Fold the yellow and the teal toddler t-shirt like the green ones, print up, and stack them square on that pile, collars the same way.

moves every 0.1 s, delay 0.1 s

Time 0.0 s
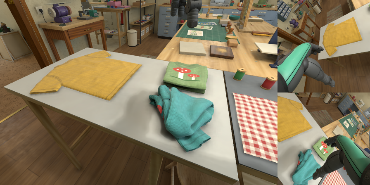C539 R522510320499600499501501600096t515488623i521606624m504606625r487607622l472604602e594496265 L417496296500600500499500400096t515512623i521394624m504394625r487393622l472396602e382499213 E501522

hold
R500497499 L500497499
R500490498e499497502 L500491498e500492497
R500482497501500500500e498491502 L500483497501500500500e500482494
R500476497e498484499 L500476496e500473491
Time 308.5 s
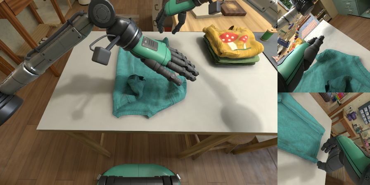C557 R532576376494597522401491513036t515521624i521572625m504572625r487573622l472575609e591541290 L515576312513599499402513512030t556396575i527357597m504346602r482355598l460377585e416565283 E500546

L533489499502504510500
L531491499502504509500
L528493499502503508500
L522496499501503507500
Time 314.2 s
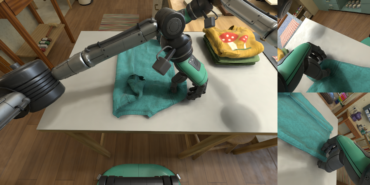C557 R532588374493598516401492510033t515523624i521571626m504571626r487572622l472574609e589545290 L535588308493600502406493534036t515479624i521428625m504428625r488427621l472425609e441559293 E500546

R500502499
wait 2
Li500499500
hold
R500501500 L499502500i500498500
R500502500 L499503500
Li500498501
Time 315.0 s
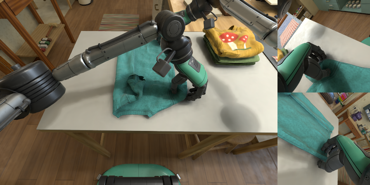C557 R532589374493598516401492510033t515523624i521571626m504571626r487572622l472574609e589546290 L536589308493600502406493534036t515479624i521429625m504428625r488427621l472425609e441560293 E500546

L500503500
Lm499500500
hold
Rt501502501i500496500m500496500r500497500l500497500 Lt500497500i500501500m500503500r500502500l500503500
Rt501504501i500494500m500494500r500495500l500494500 L498503501t500495500i500504500m500505500r500505500l500505500
R499502500t500504500m500494499r500495500 L497503501l500505500
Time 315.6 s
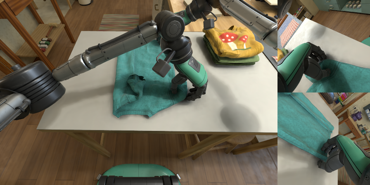C557 R532589374494598517401492510032t515523624i521570626m504571626r487571622l472573609e589546290 L536589308494600502406494534035t515478624i521429625m504428625r488427621l472425609e441560293 E500546

R498502501t500506500i500494500m500494500r500495500l500495500 L496503502t500496500i500505500m500505500r500505500l500505500
Rt501507500i500494500m500494500r500495500l500495500 L496503502t500496500i500505500m500505500r500505500l500505500
R498502501t501506500i500494500m500495500r500495500l500495500 L496503502t500496500i500506500m500505500l501505500
R498502500t501506500i500494500m500494500r500495500l500495500 L496503502t500496500i500506500m500505500r500505500l501505500
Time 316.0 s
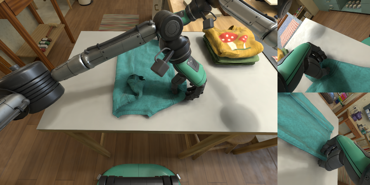C557 R532589374494598516401492510020t514527625i521563626m504563626r487565622l472566609e588546290 L535589308494600502406494534025t515473624i521432626m504435625r488434621l472432609e441560293 E500546

R498502500t501507500i500494500m500494500r500495500l500495500 L496503502t500496500i500506500m500505500r500505500l500505500
R498502500t501507500i500494500m500494500r500495500l500495500 L496503501t500496500i500507500m500505500l500505500
R498502500t501507499i500493499m500494499r500495500l501495500 L496503501t500496500i500507500m500505500r500505500l500505500
R498502501t500508499i500493499m500494499r500495500l501495500 L496503502t500495500i500507499m500505500r500505500l500505500
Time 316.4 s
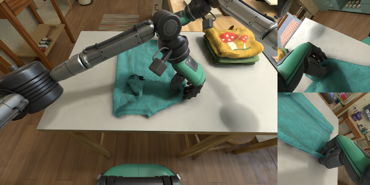C557 R531589374494598517401492510007t515534625i521556626m504556626r487559622l472560609e588546290 L534589308494600502406494534015t515469624i521437626m504440625r488439621l472438609e440560293 E500546

R498502501t500507499i500494499m500494500r500495500l500495500 L496503502t500495500i500508499m500506500l500505500
R498501500i500495499m500495500r500494500l500495500 L496502502t500495500i500507500m500506500r500505500l500505500
R498501500i500497499m500499499r500494500l500495500 L496502502t500495500i500506500m500506500r500505500l500505500
Rt502521493i499489496m501495497r500494500l500495500 L496502502t500494499i500507499m500506499r500505500l500505500
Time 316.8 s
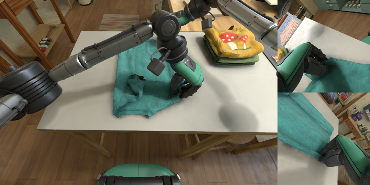C557 R531589374493598517401492510000t515536626i521551626m504550626r487552622l472554609e588546291 L533589309494600502406493534004t515464625i521444626m504447626r488445622l472444609e439560292 E500546

R499502501t505536483i498481492m501491495 Lt500493499i500509498m500506499r500505500l500505500
Rt507546473i497475487m501487493 Lt500494499i500507498m501503499r500505500
Ri497475487m501487493 Lt502480493i498512496m501506497
Lt504464483i497520491m502511494
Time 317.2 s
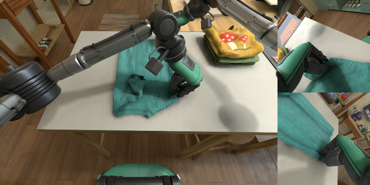C557 R530589374493598516401492510000t515538625i521551626m505550625r487547622l472549609e588546291 L532589309493600502406493534001t515464626i522447626m503450626r488451622l472450609e439560292 E500546

Lt506454474i497526487m501515492
hold
Rm502489494 Lt506455474
Rt506544474 Li497527486
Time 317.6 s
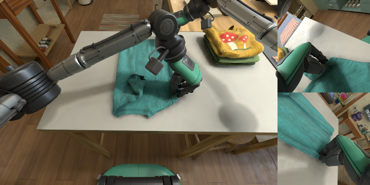C557 R530589374493598516401492510000t516540625i521551626m503548625r487547622l472549609e588546291 L532589309493600503406493534000t515463625i521448626m506450627r488453622l472451609e439560292 E500546

Lt506455473
Ri497473486
hold
Rt506544474
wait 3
R499500500 L499500500
R499498500500500499500 L499498500499499499500
R499496500501500498500 L499495500m500516491
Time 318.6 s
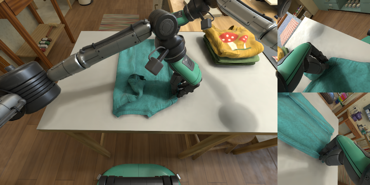C557 R530589374493598516401492510000t516541625i521552626m503546624r487547622l472549609e588546291 L532589309493600502406493534000t515462625i522448626m505450627r488453622l472451609e438560292 E500546

R498494500502500497500t504538480i497476489m502492496 L498492500499499498500
R498492499502501496500t503531486i498480491m502494497 L498490500500499499500
R499492499501501496500t502523491i498484494m502496498 L498491500500498499500t506455473
R499493499501500498500 L499492500500498499500
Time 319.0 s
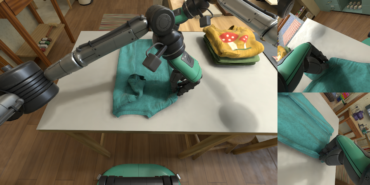C557 R530586374498598518401496510000t515541625i521552626m503546625r487547622l472549609e588545291 L531586309495600501405495532000t515462625i522448626m504451626r488453622l472451609e437560292 E500546

R500496500501500498500 L499495500t506455474
L499497500
hold
hold
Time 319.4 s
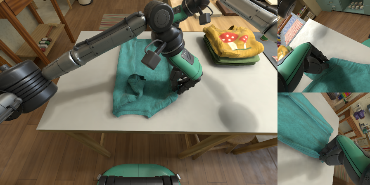C557 R530585374501598519401499510000t516541625i521553626m504547625r487547622l472549609e588543291 L531584309496600501405496530000t516462625i522448626m504451626r488453622l472451609e437560292 E500546

hold
R498498500500500499500 L499497499499499498500
R497496500501500497500 L497495499499498497500
R494493499501500494500 L494492499499498496500
R492492499501500491500 L492490499498497495500
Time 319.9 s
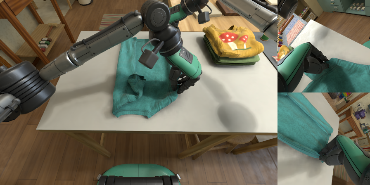C557 R529584374503598520401501510000t516541625i521553626m504547625r487547622l472549609e588543291 L530582309499600500404499529000t516462625i522448626m504451626r488453622l472451609e435560292 E500546

R491492499502501490500 L490489499498496494500
R490493499502501489500e492485506 L488489500498496493500
R489494499502501489500 L487490500498496492500
R487495500502501489500 L486492499498495492500
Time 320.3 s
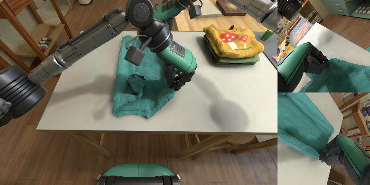C557 R526581374517596522402515511000t516541625i521553626m504547625r487547622l472549609e585538293 L526578309508600498403508524000t516462625i522447626m504451626r488453622l472451609e429562290 E500546

R486496500502502489500 L485493499498495492500
R485497499502502488500 L484494499498495492500
R485498499501501488500 L483497498498495492500
R486500499501501489500 L483499498498495492500
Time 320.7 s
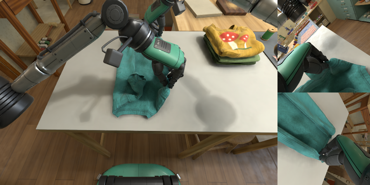C557 R521579374533591524406531514000t516541625i521553626m504547625r487547622l472549609e579533296 L521575308520598497403520517000t516461625i522447626m504451626r488453622l472451609e421565285 E500546

R486502500501501489500 L483502499498495492500
R486503499501501488500 L483503499498495491500
R486504499501500488500 L484505499499495491500e476508477
R487504499501500489500 L484506498499495491500
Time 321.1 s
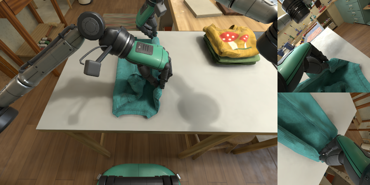C557 R516580374548584524412545515000t516541625i521553626m504547625r487547622l472549609e569530298 L514576308532595497406532509000t516461625i522447626m504451626r488453622l472451609e411570277 E500546

R487506500500500490500 L486508499499496491500
R488507500500501490500 L488510499499496491500
R490508500500501491500 L489510499499496492500
R492507500500500492500 L490510499499496493500
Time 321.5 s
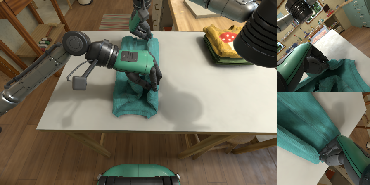C557 R511583374560577524420558516000t516541625i521553626m504548625r487547622l472549609e558530299 L509580308543590499410543503000t515461625i522447626m504451627r488453622l472451609e403573267 E500546

R494506500499500494500 L493509499500497494500
R496504500499500495500 L496506500500498496500
R498502500 L498504500
hold
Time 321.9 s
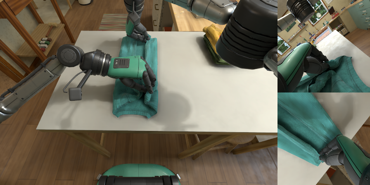C557 R510585374566572523425564515000t516541625i521553626m504548625r487547622l472549609e549530299 L506583307550587500413550500000t515461625i522447626m503451627r488453622l472451609e400576260 E500546

hold
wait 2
R499499499500500501500r500501500 L499498500
R497497499501500502500t501514494i499491496m500501499r500506500l499505501 L498498500500500502500t504468484i497518492m501507495r499495501l499495501
R496496500501500503500t500497498i500505499m500512500r499513500l500512501 L498498499t501493496i499500498m500491499r500489500l499488501
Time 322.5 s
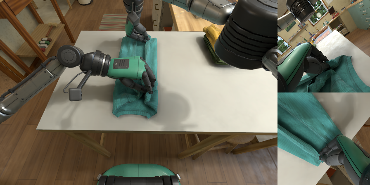C557 R509585374566572523425564515000t516541625i521553626m504548625r487547622l472549609e549530299 L506583307550587500413550500000t515461625i522447626m503451627r488453622l472451609e399576260 E500546

R496496500t499485499i500513499m500517500r500520500l500518501 L498498499500500503500t499512500i499486500m501485500r499477502l500482500
R497497500500500503500t499482500i499514499m501515500 L498499499500500503500t499516500i495484499m501486500r500484500
R496498500501500503500i499513499m501512500l501507499 L498499500500500503500t500519501i497484499m501486499r500489499l501493499
R496498500501500505500t500494500i500505499m500506500r501504500l501506499 L498499500500500505500t500509500i499493499m500493499l501494499
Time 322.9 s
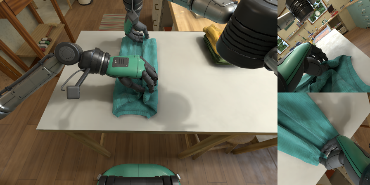C557 R507583374563574523423561516017t515531624i521564626m504563625r487565622l472565610e549530299 L505582307546589500411546499015t515467624i522437626m504438626r487434623l471435610e399574261 E500546

R496498499501500506500i500501500 L498499500500500507500t500502500i500499500m500497499
R497498499501500507500r500501500 L498500500500500508500t500498500
R496499499501500507500 L497500500501500508500l500499500
R496499500502500507500 L497501500500500508500
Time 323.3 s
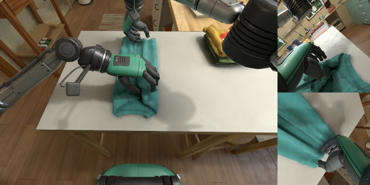C557 R506583374557578525418555517029t515525624i521569625m504568625r488568622l473571609e553530299 L504582307539592500408539499030t515476624i521431625m504431625r487431621l472429609e399572264 E500546

R496498499502500507500 L497501500500500508500
R498498500 L498500500
hold
hold
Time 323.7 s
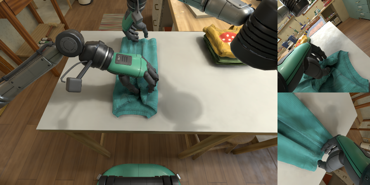C557 R504583374550582526414547518029t515525624i521568625m504568625r487569622l473571609e557531299 L502583308529596500404529499028t515475624i521432625m504431625r487431621l472429609e400570267 E500546

hold
hold
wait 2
R500497499499500503500 L498497501
R501493499499501506500e509496500 L496495501
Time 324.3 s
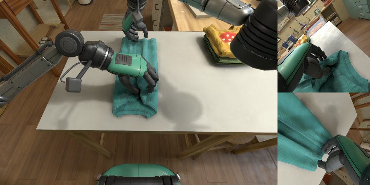C557 R504583374550582526414547518029t515525624i521568625m504568625r487569622l473571609e557531299 L502583308529596500404529499028t515475624i521432625m504431625r487431621l472429609e400570266 E500546

R502489500499502509500 L495492502
R502487500498502512500 L494491503500500499500
R502490499497501515500 L493492504500500498500
R503492499497500516500 L493494504500500497500
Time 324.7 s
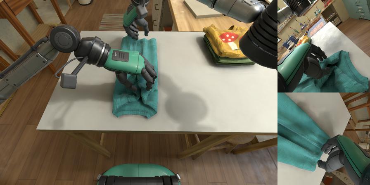C557 R504579374541588524409537519029t515525624i521568625m504569625r487569622l473571609e562531299 L500580308530595500405530499028t515475624i521432625m504431625r487431621l472429609e399569267 E500546

R504494499497500517500 L494494504500500496500
R504495499498500517500 L494494504500500496500
R505496498498499517500 L494495503500500496500
R505496498497499517500 L494496503500500496500
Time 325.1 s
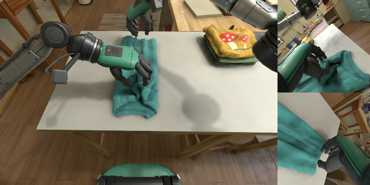C557 R504577373519596521403516518029t515525624i521568625m504569625r487569622l473571609e571535298 L498577310535594500406535499028t515475624i521432625m504431625r487431621l472429609e397569265 E500546

R505497498497499517500 L495497503500500496500
R505498498497499517500 L496498504500500496500
R505499498497499516500 L497499503500500497500
R505499498498500514500 L497499502500500497500
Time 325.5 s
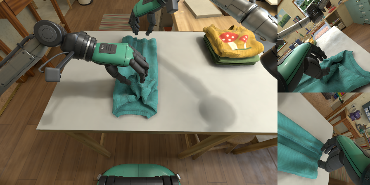C557 R505576372495598517402493516029t515525624i521568625m504569625r487569622l473571609e578541295 L496576311540592500408540500028t515475624i521432625m504431625r487431621l472429609e396569263 E500546

R504500498499500511500e511508495 L498498502500500497500
R504500498499500508500
hold
L500500500
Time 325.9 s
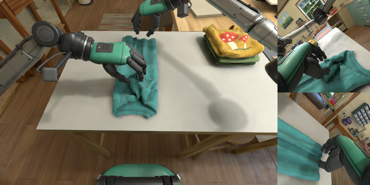C557 R506576372479597515404477517029t515525624i521568625m504569625r487569622l473571609e582545293 L495576312543590500410543500028t515475624i521432625m504431625r487431621l472429609e395570261 E500546

hold
hold
hold
Lt515494500i501490501m500495502r500499501
Lt539476492i502464497m499477504r500487503l499496500
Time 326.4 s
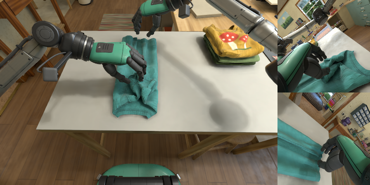C557 R507576372478597515404476517029t515525624i521568625m504569625r487569622l473571609e583545293 L495576312543590500410543500028t515475624i521431625m504431625r487431621l472429609e395570261 E500546

Lt550457477i504438482m499445498r498460499l495483498
Lt537443462i505440474m500430483r497443489l491467492
Lt505440455i504460476m501440473r496439474l490460483
Li502484486l493468482
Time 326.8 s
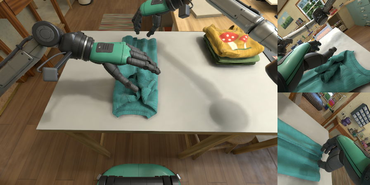C557 R507576372478597515404476517029t515525624i521568625m504569625r487569622l473571609e583545293 L495576312543590500410543500044t570427598i525368608m504368620r485384619l466405605e395570261 E500546

Lt487481486i501494493
Lt492495498m500496496r499495494l499492493
Lt497499500r500498498l499495494
Rt515507500i501511501m500505502r500501500 Lt498499500i500499499m500499499
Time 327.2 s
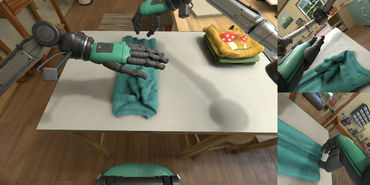C557 R507576372478597515404476517029t515525624i521568625m504569625r487569622l473571609e583545293 L495576312543590500410543500030t557397575i527357597m504347602r482356598l461380589e395570261 E500546

Rt539524493i502536498m500522504r499512502l498504500
Rt550543478i504556486m500555498r498534501l494519498
Rt538557462i505561473m500570483r496560488l490536489
Rt504560455i503537478m501561473r497557479l490543480
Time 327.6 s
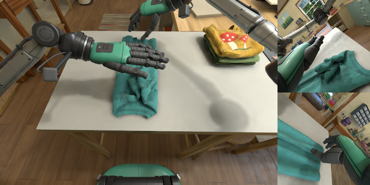C557 R507576372478597515404476517041t560553613i524612620m504605629r486590624l469582609e583545293 L495576312543590500410543500030t556396575i527357597m504347602r483355597l460377585e395570261 E500546

Rt489542467i502518486r498537480l494531481
Rt489520483i501504495r499515488l498514489
Rt493507494i501505494m500504496r499508492l499506494
R500500500t497502500r499506494l499504495 L500500500
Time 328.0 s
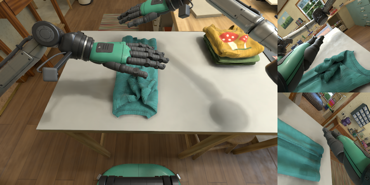C557 R507576372478597515404476517028t558603574i527640601m504652603r483639603l462619590e583545293 L495576312543590500410543500030t556396575i527357597m504347602r483355597l460377585e395570261 E500546

R500504499499499502500 L500504501500500499500
R500508498499498504500i500501499r500503498l499502498 L500508502
R501514498498498507500t500499501 L500513503500500498500
R502518497498498508500t500500501 L500517504500500498500
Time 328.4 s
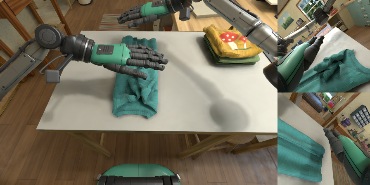C557 R506578371475596513405473515029t556604574i527643597m504653602r482645598l460623585e582547293 L495578313544590500410544500030t556396575i527357597m504347602r483355597l460377585e396571261 E500546

R502522497498498510500l500500499 L500521504500500497500
R502524497498497511500r500501499 L500523504500500497500
R501525498497497511500r500500499l500501498 L500524503500500497500e501507492
R501525498497497510500l500501499 L499524502500500497500
